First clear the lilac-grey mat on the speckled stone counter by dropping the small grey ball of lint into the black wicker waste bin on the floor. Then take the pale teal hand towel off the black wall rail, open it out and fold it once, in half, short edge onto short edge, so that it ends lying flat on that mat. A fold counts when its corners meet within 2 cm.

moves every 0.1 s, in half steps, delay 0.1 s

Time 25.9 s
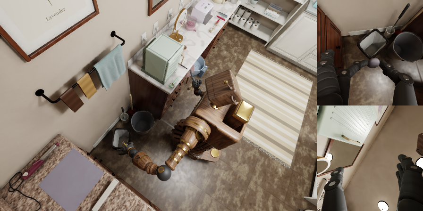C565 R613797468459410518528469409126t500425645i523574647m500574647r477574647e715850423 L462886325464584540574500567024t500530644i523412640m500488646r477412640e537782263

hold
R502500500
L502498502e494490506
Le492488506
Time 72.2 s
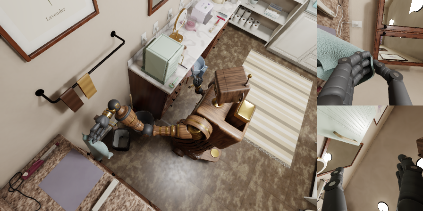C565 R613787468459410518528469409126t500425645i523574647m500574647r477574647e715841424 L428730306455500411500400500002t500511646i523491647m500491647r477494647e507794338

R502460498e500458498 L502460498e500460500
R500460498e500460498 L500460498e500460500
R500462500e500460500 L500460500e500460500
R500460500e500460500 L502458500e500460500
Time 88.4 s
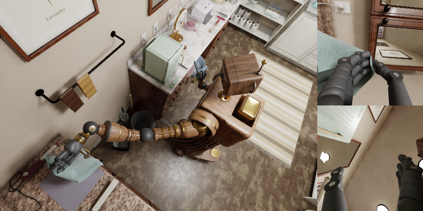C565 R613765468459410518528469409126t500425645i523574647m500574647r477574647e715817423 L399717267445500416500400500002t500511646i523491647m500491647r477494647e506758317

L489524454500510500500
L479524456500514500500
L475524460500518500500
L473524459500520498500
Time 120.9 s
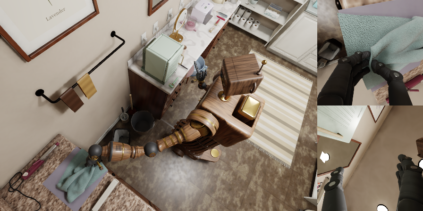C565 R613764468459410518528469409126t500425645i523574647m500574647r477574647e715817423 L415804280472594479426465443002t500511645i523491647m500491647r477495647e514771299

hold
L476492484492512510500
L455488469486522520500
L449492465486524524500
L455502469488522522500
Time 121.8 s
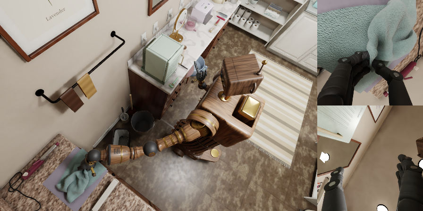C565 R613764468459410518528469409126t500425645i523574647m500574647r477574647e715817423 L404805273457588479421452462002t500511646i523491647m500491647r477495647e512767300

L504514510504498490500
L506504512502496492500
L513504528504494492500
L519502540506490490500
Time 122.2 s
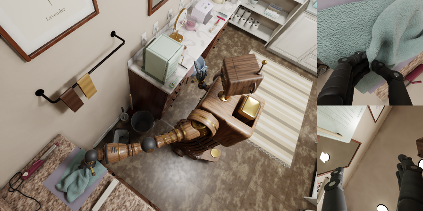C565 R613764468459410518528469409126t500425645i523574647m500574647r477574647e715817423 L405807275463591482418459460002t500512646i523492647m500492647r477495646e509762305

L523504546506488488500
L523502544504488490500
L517496528502492496500
L508490506500496502500
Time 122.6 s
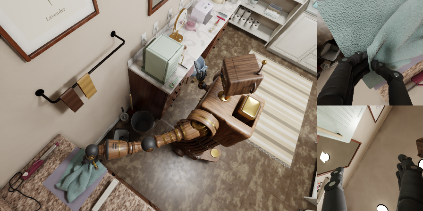C565 R613764468459410518528469409126t500425645i523574647m500574647r477574647e715817423 L409807284471594482419466452002t500512646i523492646m500492647r477495646e510767306

L501478466494500510500
L497472430488500518500
L496480406488504524500
L494494404490508522500
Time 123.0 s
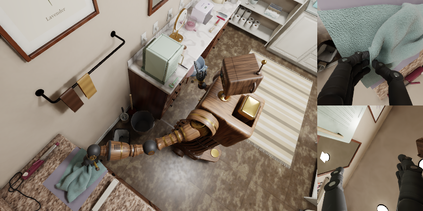C565 R613765468459410518528469409126t500425645i523574647m500574647r477574647e715817423 L409803278465591478422458453002t500512646i523491647m500492647r477495646e513770300

L497508436496506506500
L500518478506502490500
L504522504508500484500
L506522510506500486500
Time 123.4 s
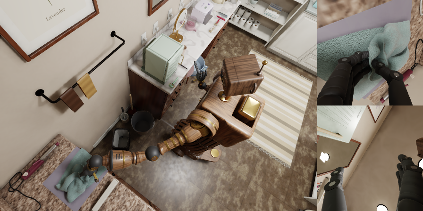C565 R613764468459410518528469409126t500425645i523574647m500574647r477574647e715817423 L409805264459588477423453457002t500512646i523491647m500492647r477495646e516768294

L506514508504500492500
L508506510504498494500
L517504530504494492500
L529504553506488488500
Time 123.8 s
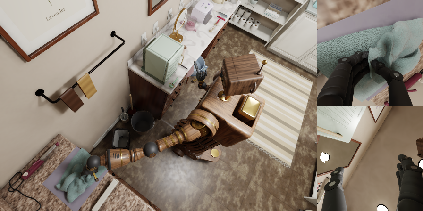C565 R613764468459410518528469409126t500425645i523574647m500574647r477574647e715817423 L410807266465592481420460455002t500511646i523491647m500492647r477495646e513765297

L537502565506486488500
L535502565506488492500
L523498540502492496500
L508490514500496500500
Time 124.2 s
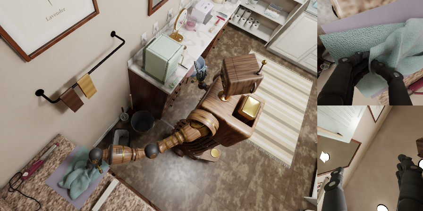C565 R613764468459410518528469409126t500425645i523574647m500574647r477574647e715817423 L417807278473595481422467446002t500512646i523492646m500492647r477495646e516772296

L492476498496500508500
L482464490490500514500
L486472492492500512500
hold
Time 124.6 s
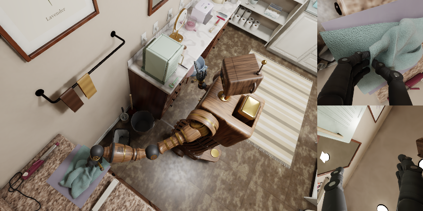C565 R613764468459410518528469409126t500425645i523574647m500574647r477574647e715817423 L416803279469592477425462447002t500512646i523491647m500492647r477495646e517773295

hold
hold
hold
L496490496496498504500
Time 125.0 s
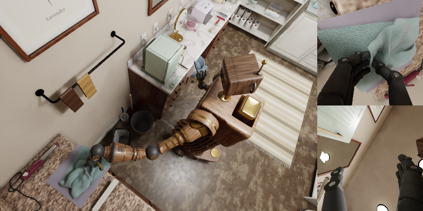C565 R613764468459410518528469409126t500425645i523574647m500574647r477574647e715817423 L415802278467591476426459447002t500512646i523491647m500492647r477495646e517773294

L490480492492498510500
L484472488488498516500
L478468482484496522500
L474474478484494524500
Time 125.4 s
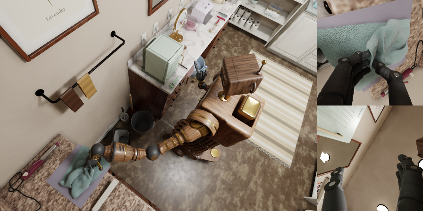C565 R613764468459410518528469409126t500425645i523574647m500574647r477574647e715817423 L413798276461587471429451449002t500512646i523491647m500492647r477495646e517773293

L470484473482494524500
L469492471482494524500
L468500475482494526500
L474512480484494522500
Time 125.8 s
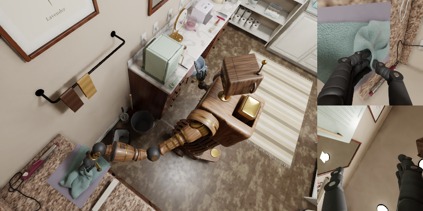C565 R613764468459410518528469409126t500425645i523574647m500574647r477574647e715817423 L406794271448575458442433454002t500512646i523491647m500492647r477495646e519775293

L484524488486492518500
L494526500488490514500
L500522512490492512500
L502512512t500499499i500498500m500500499r500498500
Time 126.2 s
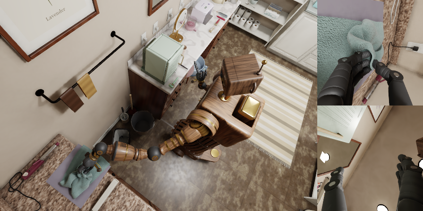C565 R613764468459410518528469409126t500425645i523574647m500574647r477574647e715817423 L402797268442562447454421459002t500512646i523491647m500492647r477495646e520780294

L502504504498498502500t500502499i500496500m500496500r500493500
Lt500505499i500494500m500494500r500491500
Lm500494500
hold
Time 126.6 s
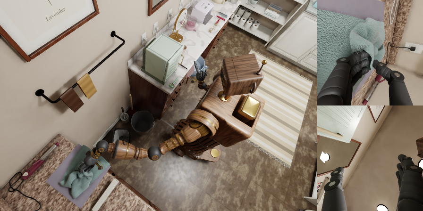C565 R613764468459410518528469409126t500425645i523574647m500574647r477574647e715817423 L403799269441558444458419460007t500513645i523488647m500489647r477490646e521782295

hold
Lr500499500
L502500502t500504500i500496500m500496500r500495500
L510498512498498502500t500504500
L522494526494494504500t500504500i500496500
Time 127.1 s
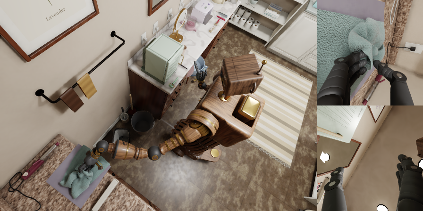C565 R613764468459410518528469409126t500425645i523574647m500574647r477574647e715817423 L403799269441559444458419460015t500517645i523485647m500484647r477485646e521782294

L531494543490492506500t500507500i500493500m500494500r500493500
L539498555488492510500m500494500
L543502559488490512500r500496500
L543506559486490512500
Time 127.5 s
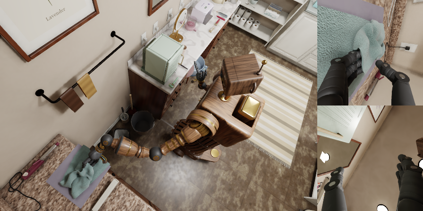C565 R613764468459410518528469409126t500425645i523574647m500574647r477574647e715817423 L409798278441552438463414463028t500523645i523478647m500478647r477478646e524788294

L543508561486490512500
L543508561486488514500
L543512559484488516500
L541520555482488518500
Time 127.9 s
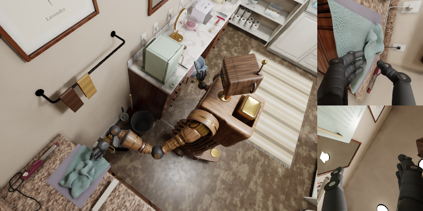C565 R613764468459410518528469409126t500425645i523574647m500574647r477574647e715817423 L419799291442539429475408470032t500525645i523476647m500476647r477476646e528798299

L533538545482490516500
L525552534480490514500
L518552522478490514500
L512540514480492514500
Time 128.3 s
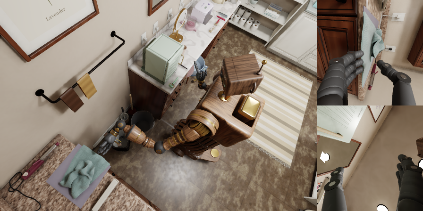C565 R613764468459410518528469409126t500425645i523574647m500574647r477574647e715817423 L426807301444522420488402482032t500526645i523476647m500476647r477476646e534810310

L506522506488496508500
L502506502
hold
L500500500
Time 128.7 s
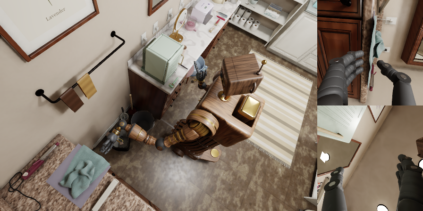C565 R613764468459410518528469409126t500425645i523574647m500574647r477574647e715817423 L428812302446511416495401491032t500526645i523476647m500476647r477476646e537813316

L496500498m500501500
L482502492500498500500t500494498i500503499m500504499r500503499
L466502483500496500500t500497500i500504500m500504500r500503500
L456504477t500495499i500503499m500503499
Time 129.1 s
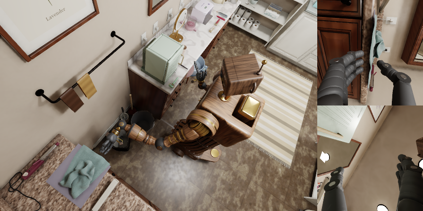C565 R613764468459410518528469409126t500425645i523574647m500574647r477574647e715817423 L426812302447511416494401491030t500525644i523477646m500477647r477477646e535813317

L454504473t500488496i500507498m500507498r500506498
L462502473t500500501i500501500m500501500r500501500
L474500478t500492498i500505499m500505499r500505499
L488500486t500503502i500500501m500500501r500500501
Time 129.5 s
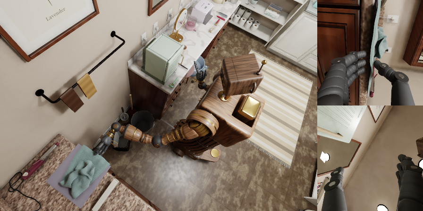C565 R613764468459410518528469409126t500425645i523574647m500574647r477574647e715817423 L417813296448511415495401491017t500517643i523482645m500482645r477481645e529807320

Lt500495499i500502500m500503500r500502500
L500500500t500504502i500499501m500499501r500499501
Lt500499502i500502501m500502501r500502501
Lt500498502i500503501m500504501r500503501
Li500504500r500505500
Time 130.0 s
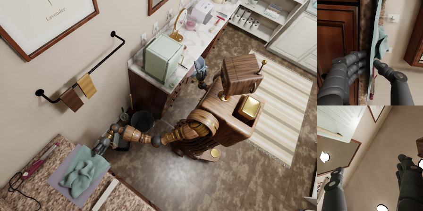C565 R613764468459410518528469409126t500425645i523574647m500574647r477574647e715817423 L415813294448511415495401491016t500517644i523483646m500483646r477482646e528806320

Lt500496500i500505500m500505500r500505500
Lt500495498i500502499m500503499r500502499
Lt500487495i500506498m500506498r500506498
Lt500495498i500502499m500502499r500502499
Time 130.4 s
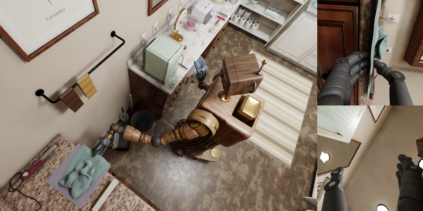C565 R613764468459410518528469409126t500425645i523574647m500574647r477574647e715817423 L415813295448511415495401491008t500515645i523488646m500489647r477487647e528806320

L506502496t500490496i500504499m500505499r500504499
L512502490t500484493i500506498m500507497r500506498
L522502478t500485493
L531502471t500500501i500499501m500498500r500499501
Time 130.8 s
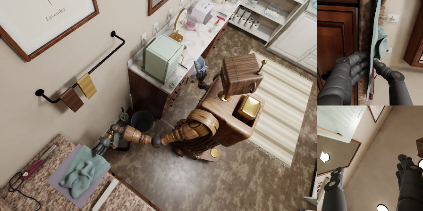C565 R613765469459410518528469409126t500425645i523574647m500574647r477574647e715817423 L416813294448511415495401491003t500512645i523491645m500491646r477491645e529807318

L531502469i500498502m500498501r500498502
L524502474t500505500i500493502m500493501r500493502
L514502484t500506499i500493500m500493500r500493500
Lt500506499i500495500m500495500r500495500
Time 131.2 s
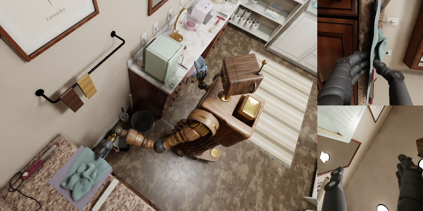C565 R613764468459410518528469409126t500425645i523574647m500574647r477574647e715817423 L422813288448511416495401491008t500515646i523488647m500488647r477488647e533809309

hold
Lt500501500
L506496508t500499500
L512496516
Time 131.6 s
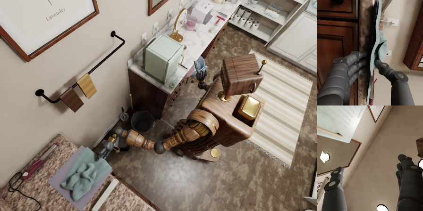C565 R613764468459410518528469409126t500425645i523574647m500574647r477574647e715817423 L422813288448511415494401491018t500520645i523484647m500484646r477484647e534809309

L510498514
hold
hold
hold
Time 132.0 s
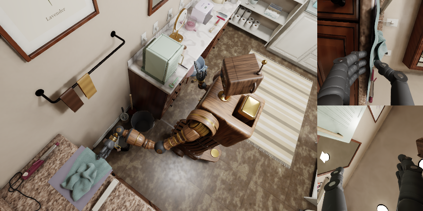C565 R613764468459410518528469409126t500425645i523574647m500574647r477574647e715817423 L424813290448511415494401491017t500519645i523484647m500484646r477484647e535810309

L516494496500504500500t500498500i500502500m500501500r500502500
L530492495500506500500t500493498i500504499m500503499r500504499
L524494494500506500500t500495500i500506500m500505500r500506500
Lt500496500i500505500r500505500
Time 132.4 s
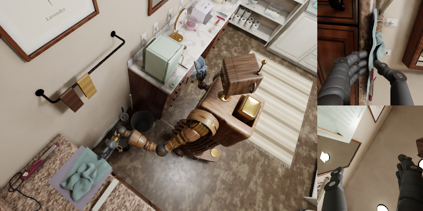C565 R613764468459410518528469409126t500425645i523574647m500574647r477574647e715817423 L428812289445511417494401491012t500515644i523486646m500485646r477486646e538810304

L500498500t500497501i500505500m500504501r500505500
Lt500496500i500505500m500504500r500505500
Lt500496500i500505500m500505500r500505500
Lt500495500i500505500m500505500r500505500
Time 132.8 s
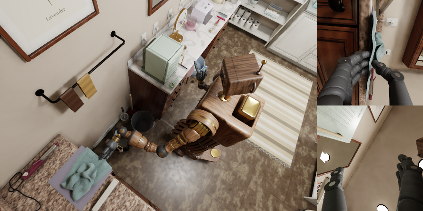C565 R613764468459410518528469409126t500425645i523574647m500574647r477574647e715817423 L428812289445511417494401491003t500511645i523492647m500490647r477492647e539810302

Li500506500m500505500r500505500
Lt500495500i500506500m500506500r500501500
Lt500493499m500507499r500500499
Lt500496498i500502499m500504498r500504498
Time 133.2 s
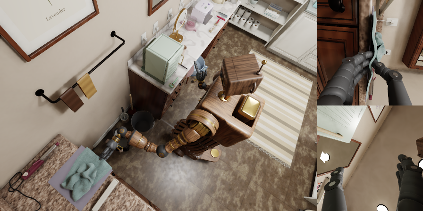C565 R613764468459410518528469409126t500425645i523574647m500574647r477574647e715817423 L428812289445511417494401491001t500510646i523498647m500492648r477494648e539810302

Lt500484492i500507496m500511495r500511496
Lt500474485i500512494m500517492r500517493
Lt500469480i500514492m500521490r500519491
L502498502
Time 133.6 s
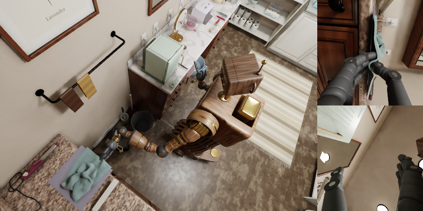C565 R613764468459410518528469409126t500425645i523574647m500574647r477574647e715817423 L428812289445511417494401491000t500507645i523507643m500492648r477496647e539810302

L506502506i500506497
L510508512500498502500t500474482i500503499
L510518514496498504500m500521490
L508532516492500508500
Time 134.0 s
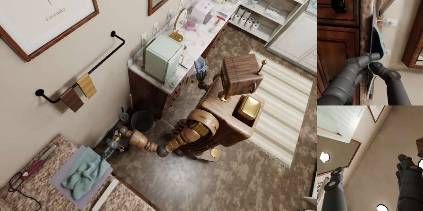C565 R613764468459410518528469409126t500425645i523574647m500574647r477574647e715817423 L429813291445510417495400492000t500505644i523512640m500492648r477496647e539811303

L506552514490500508500
L502566510490500506500
L496570506490500506500
L496566504490502508500
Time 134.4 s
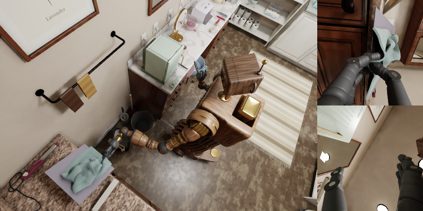C565 R613765468459410518528469409126t500425645i523574647m500574647r477574647e715817423 L430822293445499416500400501000t500505644i523513640m500492648r477497647e541815309

L498542502
L498516500
hold
hold
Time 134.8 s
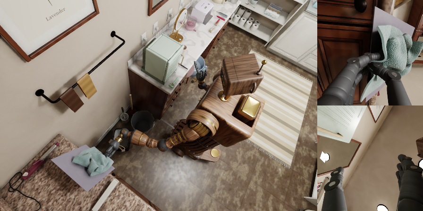C565 R613764468459410518528469409126t500425645i523574647m500574647r477574647e715817423 L429829293445494417503400505000t500504643i523513640m500491648r477496648e542817314

hold
hold
hold
hold
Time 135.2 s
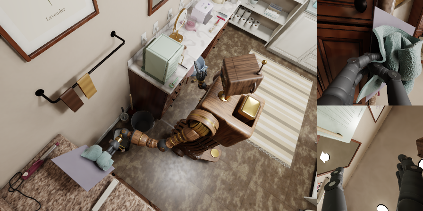C565 R613764468459410518528469409126t500425645i523574647m500574647r477574647e715817423 L429829293445494417503400505000t500504643i523513640m500491648r477496648e542817314

hold
hold
hold
hold
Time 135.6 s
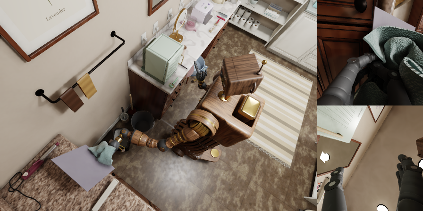C565 R613764468459410518528469409126t500425645i523574647m500574647r477574647e715817423 L429829293445494417503400505000t500504643i523513640m500491648r477496648e542817314

hold
Lt500475484
hold
hold
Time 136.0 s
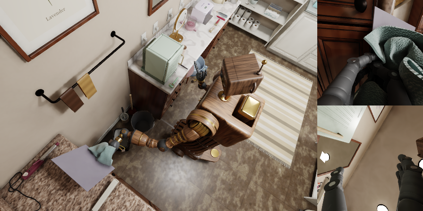C565 R613764468459410518528469409126t500425645i523574647m500574647r477574647e715817423 L429829293445494417503400505000t500504643i523513640m500491648r477496648e542817314

hold
hold
hold
hold
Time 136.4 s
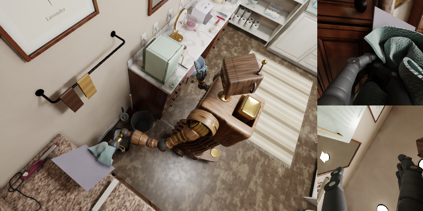C565 R613764468459410518528469409126t500425645i523574647m500574647r477574647e715817423 L429829293445494417503400505000t500504643i523513640m500491648r477496648e542817314

hold
hold
hold
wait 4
L500492498
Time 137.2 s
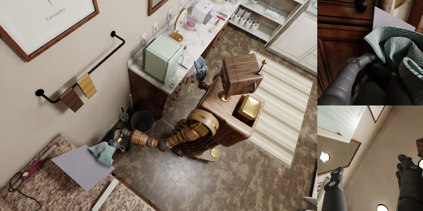C565 R613764468459410518528469409126t500425645i523574647m500574647r477574647e715817423 L429829293445494417503400505000t500504643i523513640m500491648r477496648e542817314

L500484500
L500478500502500500500
L500474498504500498500
L500472496
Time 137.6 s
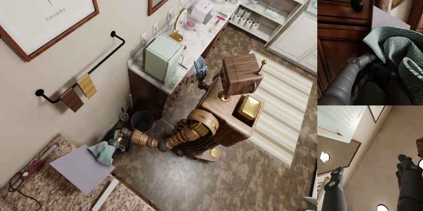C565 R613764468459410518528469409126t500425645i523574647m500574647r477574647e715817423 L430826294444496417502400504000t500503643i523513640m500491648r477496648e542817313

L498472494504500500500
L496474494506498498500
L496476492
L496484494502500500500
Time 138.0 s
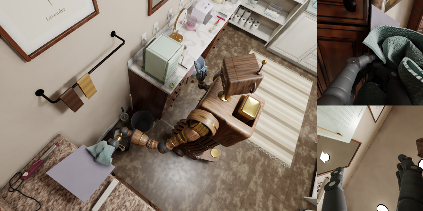C565 R613764468459410518528469409126t500425645i523574647m500574647r477574647e715817423 L429821294445499417500400501000t500503643i523513640m500491648r477496647e541816311

hold
L496500494502500500500
hold
hold
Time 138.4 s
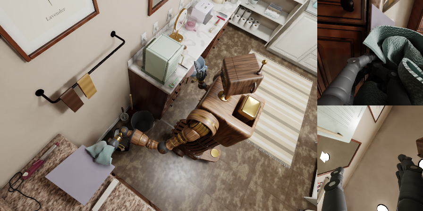C565 R613765469459410518528469409126t500425645i523574647m500574647r477574647e715817423 L429820293445500417500400500000t500503643i523513640m500491648r477496647e541815310

L498498496
hold
hold
hold
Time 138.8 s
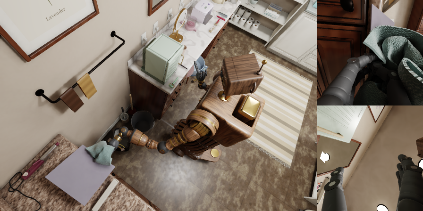C565 R613765469459410518528469409126t500425645i523574647m500574647r477574647e715817423 L429820293445500417500400500000t500503643i523513640m500491648r477496647e541815310

hold
L500490498502500500500
L502480500504500498500
L502474500506502496500
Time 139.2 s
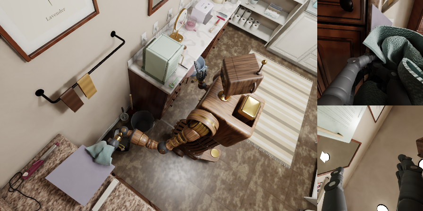C565 R613765469459410518528469409126t500425645i523574647m500574647r477574647e715817423 L430818294445501417500400499000t500503643i523513640m500491648r477496647e541815310

L502474500508502496500
L498478496508502496500
L496484492508502494500
L490490482506502496500
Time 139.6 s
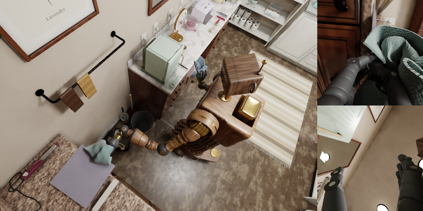C565 R613764468459410518528469409126t500425645i523574647m500574647r477574647e715817423 L430813294444507418496400495000t500503643i523513640m500491648r477496648e540813306

L482496474506502498500
L481496472
L482498474502504500500
L484498478
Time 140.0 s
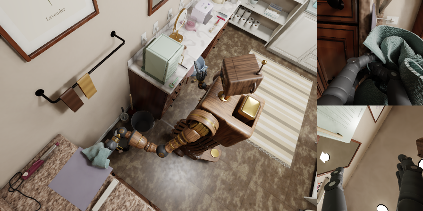C565 R613764468459410518528469409126t500425645i523574647m500574647r477574647e715817423 L426813289443510418494401492000t500503643i523513640m500491648r477496648e538810303

L488498482
hold
hold
hold
